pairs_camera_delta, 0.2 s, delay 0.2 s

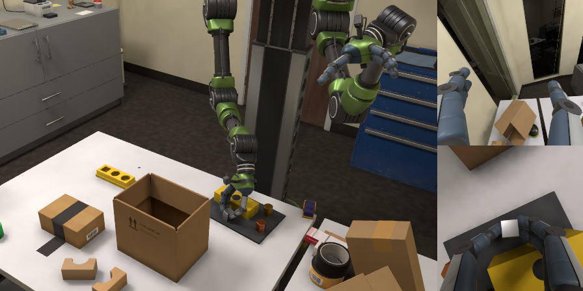R 37 226 1441, -40 88 26, -55 -46 70, 22, tips 0 -20 145, 12 19 147, -12 19 147. L 299 -155 909, -33 61 -72, -88 9 48, 126, tips 0 75 145, 12 -74 147, -12 -74 147. Camera 1719, 5 -85 -52

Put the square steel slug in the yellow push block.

R: position x=-31 y=-64 z=-19 rotation rx=+0.1 ry=-2.3 rz=-1.3 grip=-15 thumb thumb_x=+0 thumb_y=+19 thumb_z=-8 index index_x=+0 index_y=-16 index_z=-6 middle middle_x=+0 middle_y=-16 middle_z=-6 | L: position x=+0 y=+0 z=+0
